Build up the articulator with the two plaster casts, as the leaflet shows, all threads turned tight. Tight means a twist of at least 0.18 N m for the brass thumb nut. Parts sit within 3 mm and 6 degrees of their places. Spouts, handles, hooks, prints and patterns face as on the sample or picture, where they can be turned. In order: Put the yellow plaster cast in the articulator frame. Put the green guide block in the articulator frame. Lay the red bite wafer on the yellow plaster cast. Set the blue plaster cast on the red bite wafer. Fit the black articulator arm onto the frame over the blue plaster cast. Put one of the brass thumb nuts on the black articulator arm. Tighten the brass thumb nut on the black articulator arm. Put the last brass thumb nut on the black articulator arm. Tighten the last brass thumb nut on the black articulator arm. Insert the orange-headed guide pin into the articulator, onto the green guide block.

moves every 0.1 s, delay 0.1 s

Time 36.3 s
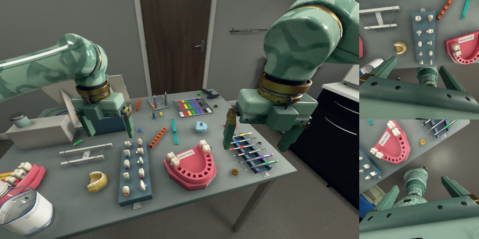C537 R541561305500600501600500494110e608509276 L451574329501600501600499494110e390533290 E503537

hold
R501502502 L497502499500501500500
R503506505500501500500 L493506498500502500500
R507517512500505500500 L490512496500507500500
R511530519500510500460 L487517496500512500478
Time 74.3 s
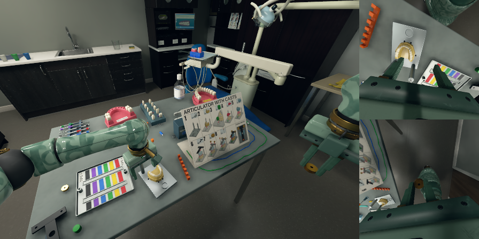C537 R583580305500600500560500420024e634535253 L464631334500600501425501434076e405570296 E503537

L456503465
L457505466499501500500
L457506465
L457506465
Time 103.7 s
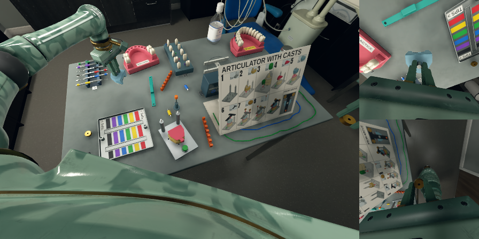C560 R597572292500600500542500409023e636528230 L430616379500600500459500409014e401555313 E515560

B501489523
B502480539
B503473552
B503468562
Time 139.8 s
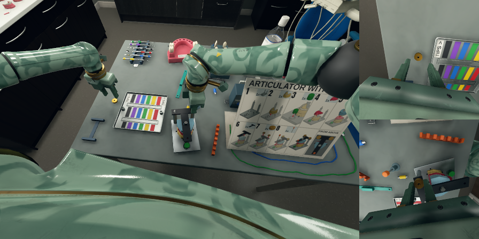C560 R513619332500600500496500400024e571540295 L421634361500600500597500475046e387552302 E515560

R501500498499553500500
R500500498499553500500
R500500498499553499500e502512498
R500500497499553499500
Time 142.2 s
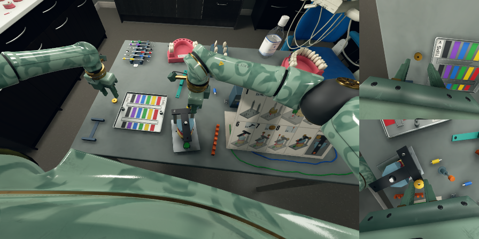C560 R513619332500600500503500600024e574556292 L421634361500600500597500475046e387552302 E515560

R499499500500448500500
R500498500500449501500
R501499499500449501500
R501500499500449501500
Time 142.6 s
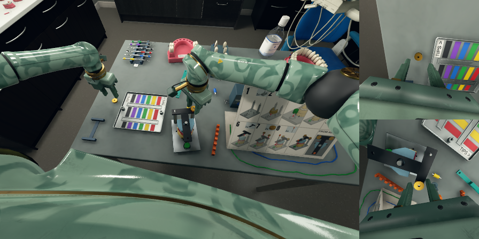C560 R513619331500600500432500574034e574551293 L421634361500600500597500475046e387552302 E515560

R500499500500449500500
R500499500500448500500
R500499500500449501500
R500499499500449501500
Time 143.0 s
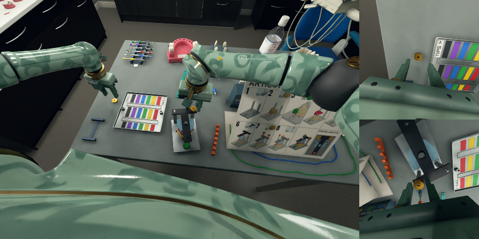C560 R513620331500600500400500507034e573547294 L421634361500600500597500475046e387552302 E515560

R500499499500450501500
R500500499500449500500
R500499500500448500500
R500499500500448501500
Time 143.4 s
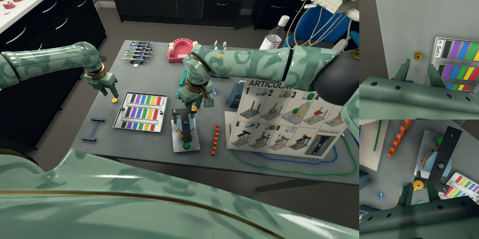C560 R513620331500600500423500436034e572543295 L421634361500600500597500475046e387552302 E515560

R500499500500449501500e500497500
R500499499500449501500
R500500499500449500500
R500500500500449500500
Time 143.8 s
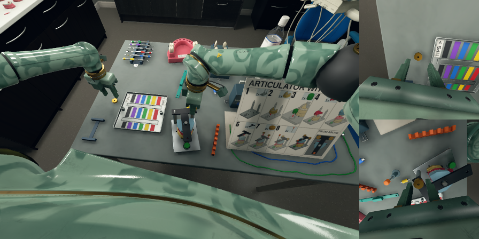C560 R513619331500600500488500401034e572541295 L421634361500600500597500475046e387552302 E515560

R500499500500461500500
R500499500500480501500
hold
hold
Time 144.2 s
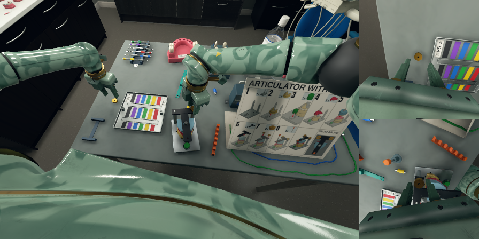C560 R513619331500600500542500409034e571538295 L421634361500600500597500475046e387552302 E515560

hold
R500500499500500500491
hold
hold
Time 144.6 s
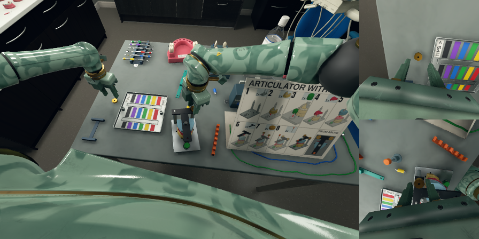C560 R513620331499600500543500410026e571539295 L421634361500600500597500475046e387552302 E515560

hold
R500499499500500500490
R500499499500500500490
R500499499500500500490
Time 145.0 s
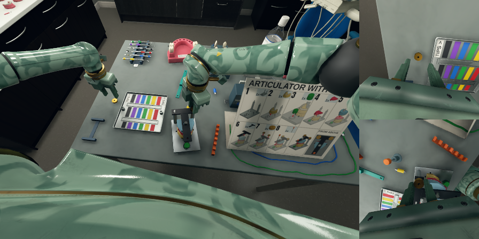C560 R513619331499600500543500410025e571539295 L421634361500600500597500475046e387552302 E515560

hold
R500501499
R500504499
R500505499500513499500
R500506499500535499500
R500506499500550500500
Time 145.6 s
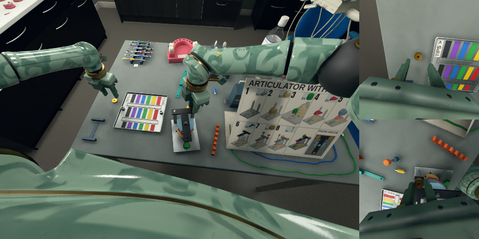C560 R513620332500600500536500407025e571539295 L421634361500600500597500475046e387552303 E515560

R501506499500556500500
R501506499500556500500
R501506498500557500500
R500506498499557500500
